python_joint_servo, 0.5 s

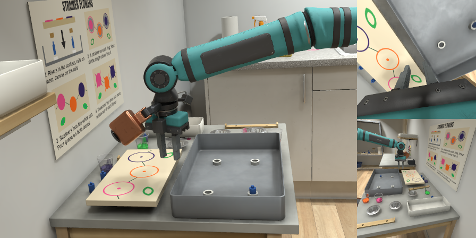R joints 1 4 100 -4 76 -64, 691 -27 123, 0 -7 -100, -90 44 -3, 33. Camera 543 1062 550, 10 -95 -29, -99 -8 -8
arm.servo_j([0.019, 0.063, 1.738, -0.068, 1.332, -1.118])
arm.gripper.move(0.033)

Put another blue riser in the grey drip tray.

arm.servo_j([0.036, 0.285, 1.476, -0.100, 1.329, -1.790])
